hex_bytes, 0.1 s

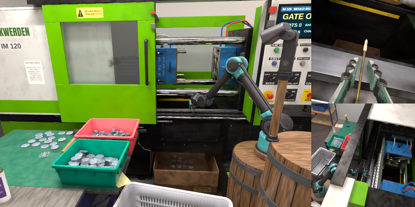R 345 644 1812, 4 63 78, 100 0 -5, 23. Camera 756, 0 31 95, 100 1 0

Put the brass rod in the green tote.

8027FB8017FF8197FDE2B
